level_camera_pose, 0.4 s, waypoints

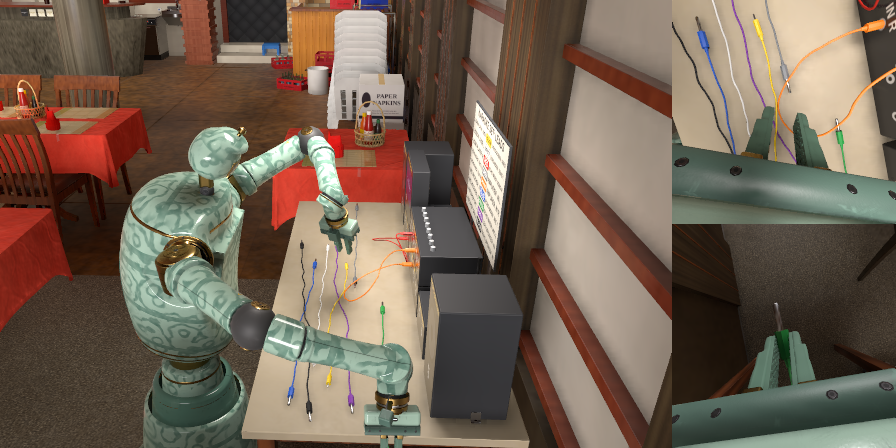R 112 956 860, -1 92 -38, -100 -1 0, 13. L 27 847 1599, 18 93 32, 87 0 -49, 24. Base. Camera 1013, 0 43 90, 100 0 0
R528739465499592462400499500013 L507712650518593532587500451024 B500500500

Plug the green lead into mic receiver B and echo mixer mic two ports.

R528739465499592462400499500000 L523711635511593536596500471023
